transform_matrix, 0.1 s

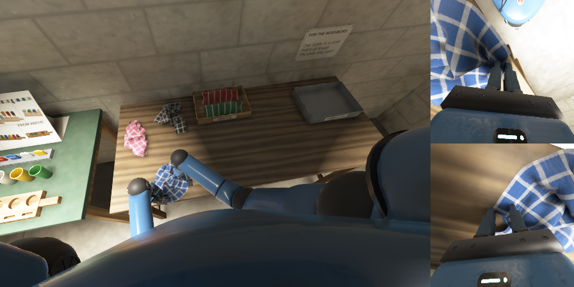R 401 79 15, 0 1 -100, -40 92 1, 33. L 309 244 14, 0 0 -100, -70 71 0, 12. Base. Camera 92 -12 885, 47 -9 -88, -19 -98 0
right matrix: -0.916 -0.401 0.001 0.401 -0.401 0.916 0.006 0.079 -0.003 0.006 -1.000 0.015; gripper: 0.033
left matrix: -0.713 -0.701 0.000 0.309 -0.701 0.713 0.004 0.244 -0.003 0.003 -1.000 0.014; gripper: 0.012
base: 0.000 0.000 0.000

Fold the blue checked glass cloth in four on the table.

right matrix: -0.916 -0.401 -0.002 0.402 -0.401 0.916 -0.003 0.073 0.003 -0.003 -1.000 0.012; gripper: 0.032
left matrix: -0.713 -0.701 0.000 0.311 -0.701 0.713 0.001 0.243 -0.001 0.001 -1.000 0.012; gripper: 0.010
